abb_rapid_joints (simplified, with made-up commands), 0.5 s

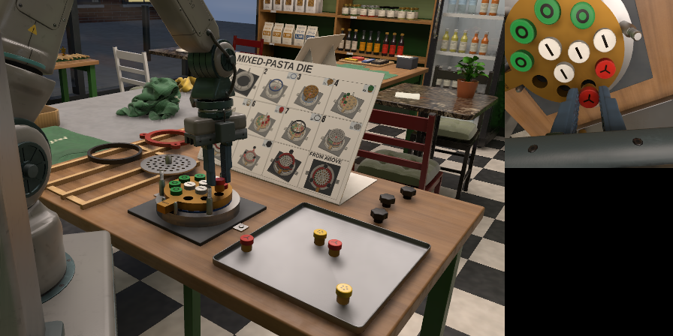R joints 37 24 -16 120 0 39 -69, 305 -336 84, -12 -4 -99, 29 -96 0, 22. Torso joints 541. Base. Camera -528 -142 437, 89 -28 -36, -29 -96 3
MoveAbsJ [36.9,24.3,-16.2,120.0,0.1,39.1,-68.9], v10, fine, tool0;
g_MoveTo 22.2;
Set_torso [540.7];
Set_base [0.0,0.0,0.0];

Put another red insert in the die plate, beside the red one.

MoveAbsJ [36.9,25.2,-15.9,120.3,0.4,37.9,-68.8], v20, fine, tool0;
g_MoveTo 0.2;
